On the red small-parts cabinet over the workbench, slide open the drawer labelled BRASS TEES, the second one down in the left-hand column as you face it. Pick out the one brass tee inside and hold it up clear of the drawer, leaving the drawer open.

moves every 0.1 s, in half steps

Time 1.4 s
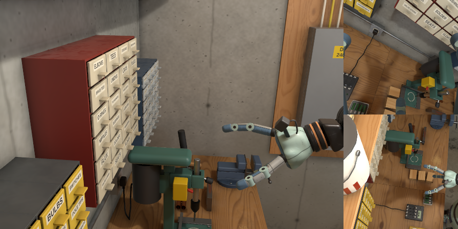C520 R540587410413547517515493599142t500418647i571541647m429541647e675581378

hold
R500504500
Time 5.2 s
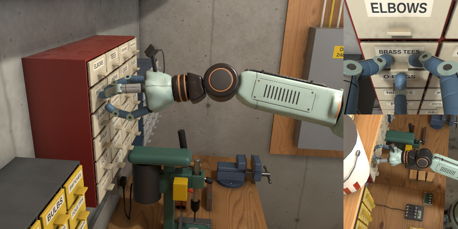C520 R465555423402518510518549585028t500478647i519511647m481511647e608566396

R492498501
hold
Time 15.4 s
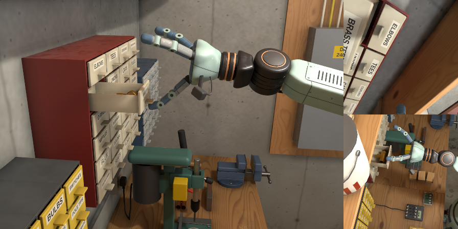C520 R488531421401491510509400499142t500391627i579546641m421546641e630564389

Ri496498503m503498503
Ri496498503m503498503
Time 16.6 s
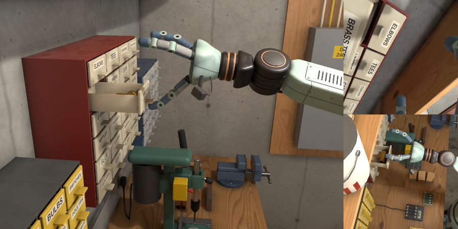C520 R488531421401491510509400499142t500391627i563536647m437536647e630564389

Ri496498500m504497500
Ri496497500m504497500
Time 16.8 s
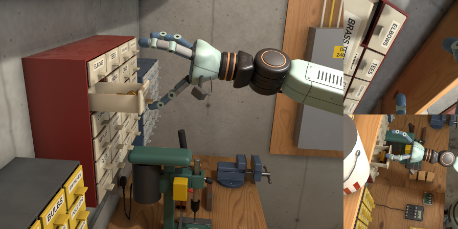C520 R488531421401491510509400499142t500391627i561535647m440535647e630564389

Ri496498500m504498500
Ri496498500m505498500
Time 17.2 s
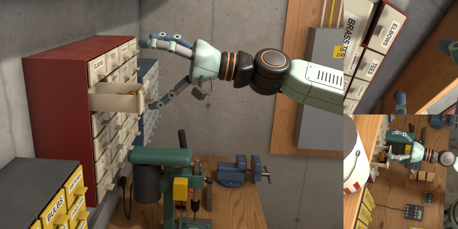C520 R488531421401491510509400499142t500391627i556533647m445532647e630564389

Ri496497500m504497500
Ri496497500m504497500
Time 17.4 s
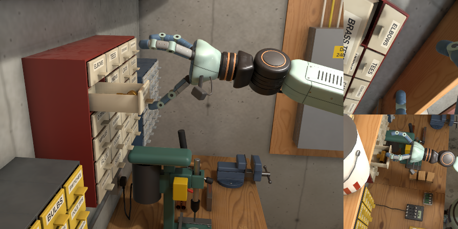C520 R488531421401491510509400499138t500391627i554531647m448530646e630564389

Ri496498500m505497500
Ri496498500m505497500
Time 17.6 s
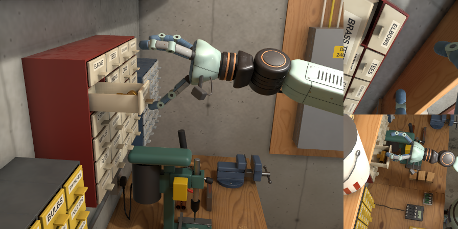C520 R488531421401491510509400499135t500391627i552530647m450529646e630564389

Ri496498500m505497500
Ri496498500m505498500
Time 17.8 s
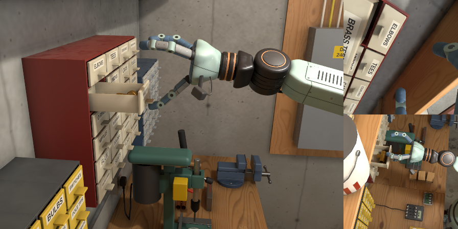C520 R488531421401491510509400499130t500391627i549528647m453527646e630564389

R489510502500500493500i496497500m505497500
R476524502499500484500i496497500m505497500
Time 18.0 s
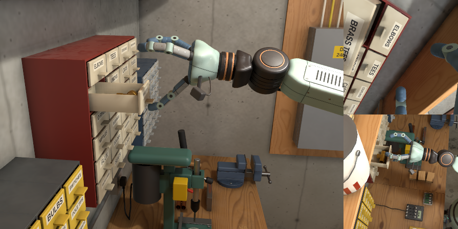C520 R487533421401495510505400499126t500392627i547527647m456525646e629564390

R468534503497500480500i496497500m504497500
R469536504497500480500i495498500m504497500
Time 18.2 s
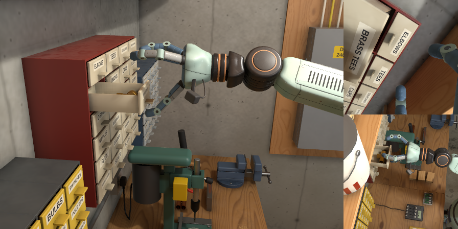C520 R483537421401502511498400500122t500392627i545525647m459524646e626564391

R475532504499500482500i495498500m504498500
R482526501498500483500i495498500m504498500
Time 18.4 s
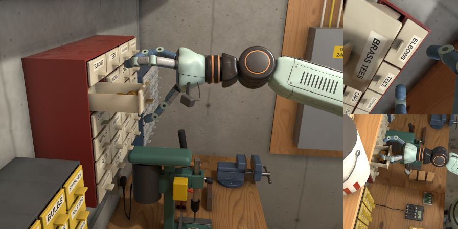C520 R481541422401509511491400501119t500392627i542524647m461522646e622564392

R483522502498500483500i496497500m504498500
R483522502499500482500i496497500m504498500
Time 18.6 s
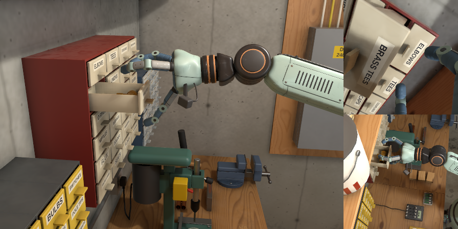C520 R480543422402514510486401502116t500392627i540523647m462522646e620565392

R482522501496500475500i496497500m504498500
R480522500497500468500i496498500m504498500
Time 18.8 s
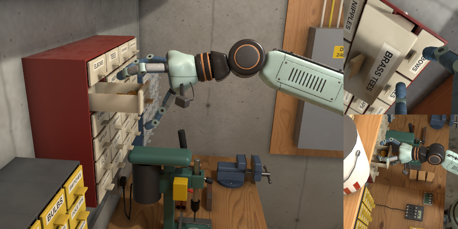C520 R477546422404526510474403503112t500392627i537521647m465520647e616565394

R480524503498500466500i496498500m504498500
R485524504496500469500i496498500m504498500
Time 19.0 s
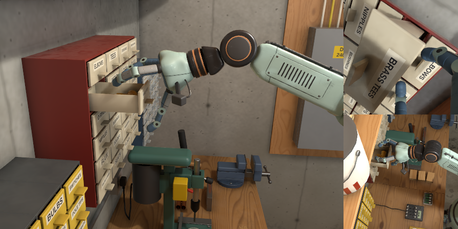C520 R475549422408538510462408504108t500392627i535520647m467519647e609566396

R490520503496500475500i496498500m504498500
R494518501498500479500i496498500m504497500
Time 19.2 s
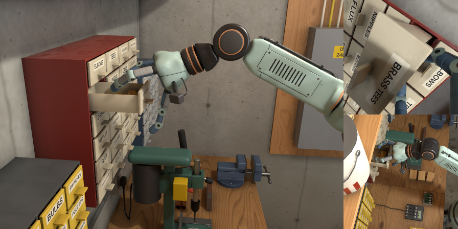C520 R475551422412547510454412505105t500392627i533519647m469518647e603568397

R498516499498500483500i496498500m504497500
R498514499498500486500i496498500m504498500
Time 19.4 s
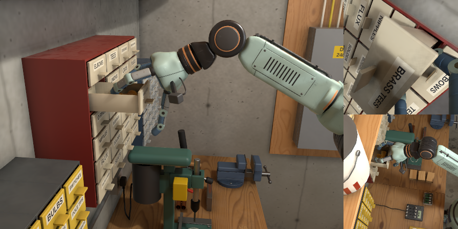C520 R475553422415552509448415506101t500392627i530518647m472516647e599569398

R497512500500500490500i496497500m504498500
R497510500499500494500i496497500m504498500
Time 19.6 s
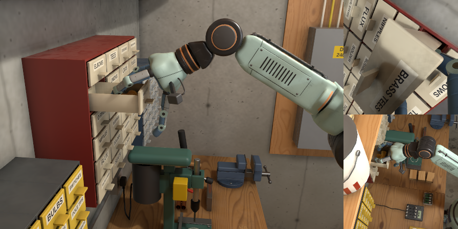C520 R474554422417555509446416506098t500392627i528516647m475516646e596570399

R498510499i496497500m504497500
R497510500500500497500i495498500m503496500
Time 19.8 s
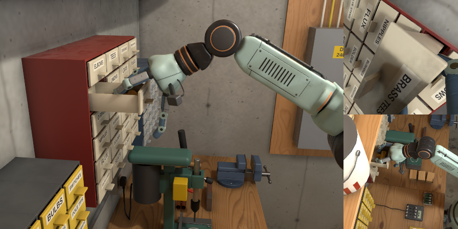C520 R474555422417555509445417506095t500392627i526515647m477515646e596570399

Ri496498500m503497500
R497504500i496498500m503497500
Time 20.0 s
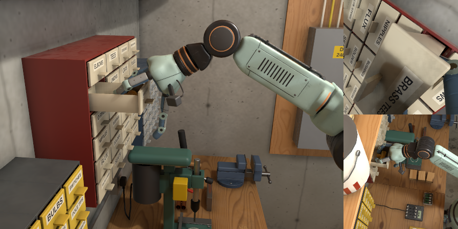C520 R474556422418556509444417506090t500392627i523513647m480513646e596570399

R499502502i496497500m503497500
R499500502500500503500i496497500m503497500
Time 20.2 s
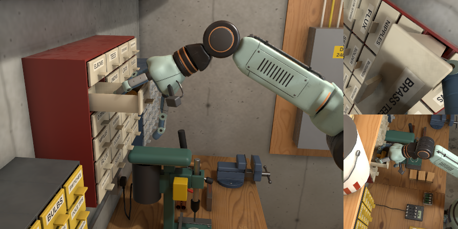C520 R474556422418556509444417506088t500392627i521512647m481512646e596570399

Ri496497500m504497500
R500498500500500500500i495498500
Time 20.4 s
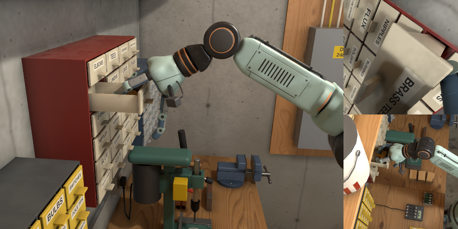C520 R474556422417555509445417506085t500392627i520511647m482510647e596570399

Rt500503502i495498498m504498498
R497500500498500499500t500509506i487493493m513493493
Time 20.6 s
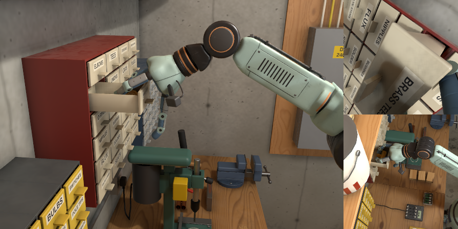C520 R474556422417556509445417506083t500393629i519510647m483509646e596570399

Rt500515510i478488487m521488487
Rt500517510i474487484m525487484
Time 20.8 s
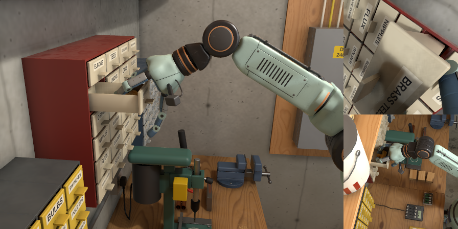C520 R473556423417556509445417506073t500403636i518506645m484506645e595570399

Rt500513506i475489485
Rt500508503
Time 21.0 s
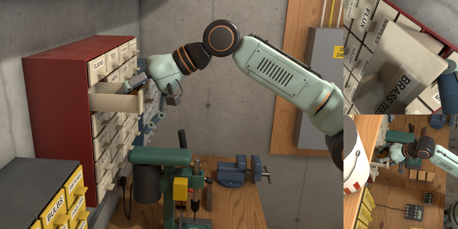C520 R474555422417555509445417506066t500412640i517505645m484504644e595570399

hold
Rt500502501
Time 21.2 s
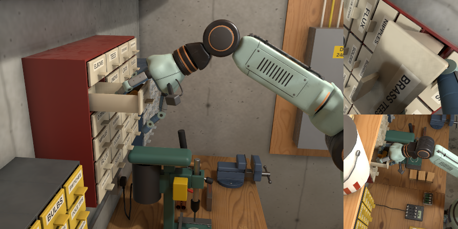C520 R474555422417555509445417506065t500414641i517504645m484504644e595570399

hold
R500492500500500503500t500501500
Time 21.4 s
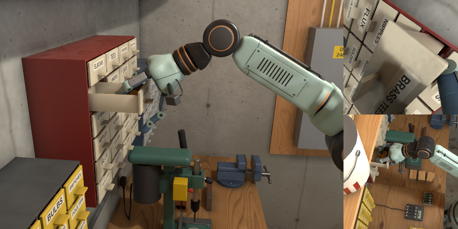C520 R474555422417555509445417506064t500414641i517504645m484504644e595570399

R501474498501500508500
R506450499502500514500
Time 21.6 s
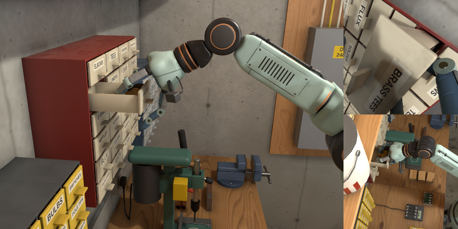C520 R474552422415552509448415506063t500415641i518500644m484499643e595570399

R511432498503500520500i476496487m523497487
R528440496503500520500
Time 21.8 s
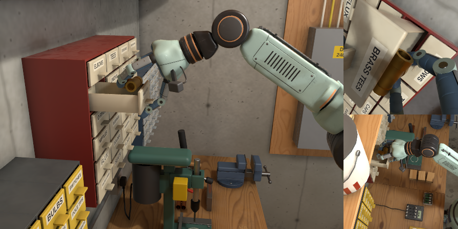C520 R475544422411545510455411505065t500413640i518500644m484498643e596570399

R555460494502500517500
R582466491500500513500t500504502i477496488m522498489
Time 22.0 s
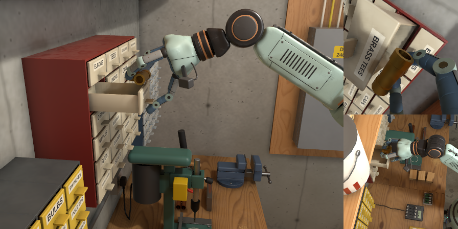C520 R482540422409539510461408504064t500413640i518500644m484498643e605567397

R593476489500500507500
R576478492501500506500t500501500i476496487m523498488
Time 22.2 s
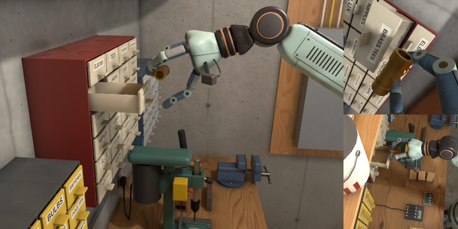C520 R492537420407536510464407504063t500415641i518500644m484498643e616565394

R556470495501500508500
R541460496502500511500
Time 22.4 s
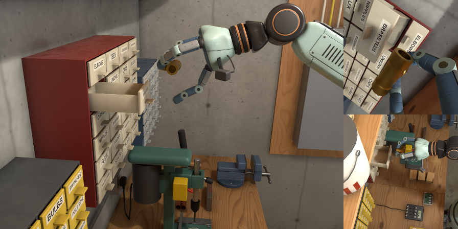C520 R497533420406532510468405504063t500415641i518500644m484498643e622564392

R530458497502500511500
R517462498500500510500
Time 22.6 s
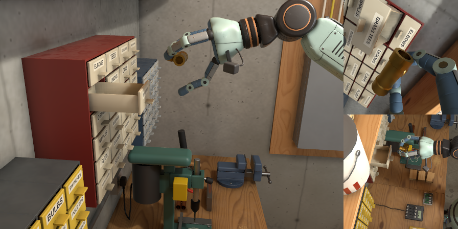C520 R500529420405528510472404503063t500415640i518500644m484498643e625564391

R506470499500500507500
R503482500
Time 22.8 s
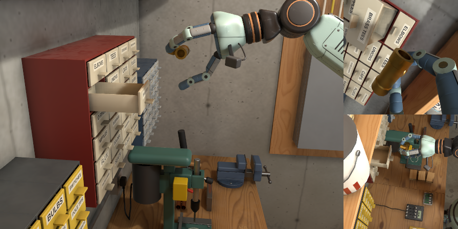C520 R500526420404526510474404503063t500415640i518500644m484498643e624564391

R500494500502500501500
R500498500
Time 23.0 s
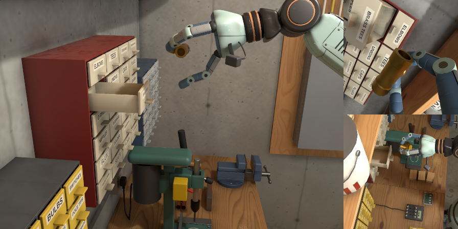C520 R500525420404526510474403503063t500415640i518500644m484498643e624564391

hold
hold
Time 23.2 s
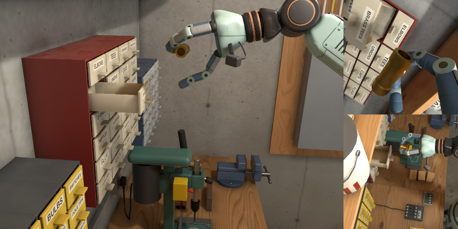C520 R500525420404526511474403503063t500415640i518500644m484498643e624564391

hold
hold
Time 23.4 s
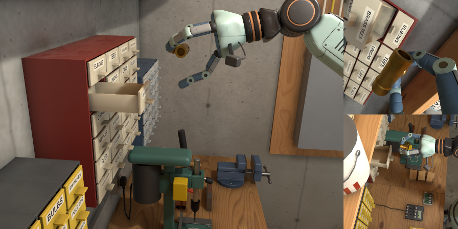C520 R500525420404526511474403503063t500415640i518500644m484498643e624564391

hold
hold
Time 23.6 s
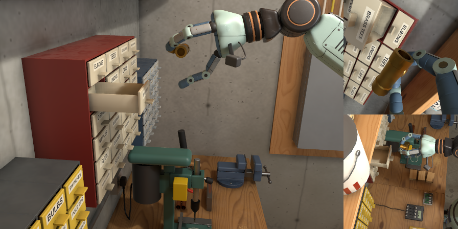C520 R500525420404526511474403503063t500415640i518500644m484498643e624564391

hold
hold
